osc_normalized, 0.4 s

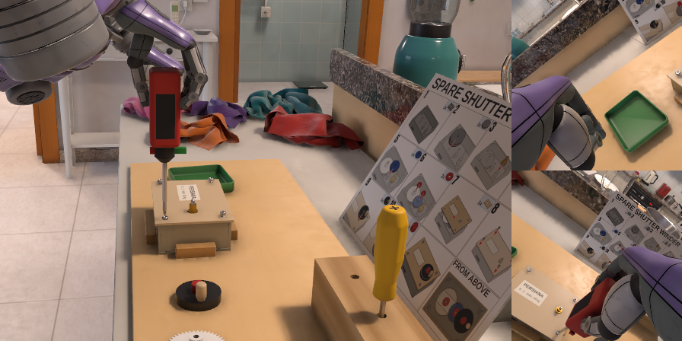R 460 -45 249, -2 1 -100, 100 4 -2, 35, tips 15 21 124, 20 71 125, 3 71 125, -13 71 122. L 474 268 150, 1 0 -100, -100 0 -1, 0, tips 21 -44 80, 17 -47 124, 6 -44 74, -10 -40 66. Base. Camera 414 -905 445, 19 92 -33, 98 -19 3

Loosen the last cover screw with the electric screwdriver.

[-0.001, 0.001, -0.066, 0.000, 0.000, 0.000, 0.58, 0.000, 0.000, 0.000, 0.000, 0.000, 0.000, 0.000, 0.000, 0.000, 0.000, 0.000, 0.000, 0.000, 0.000, 0.000, 0.000, 0.000, 0.000, 1.00, 0.000, 0.000, 0.000, 0.000, 0.000, 0.000, 0.000, 0.000, 0.000, 0.000, 0.000, 0.000, 0.000, 0.000, 0.000]
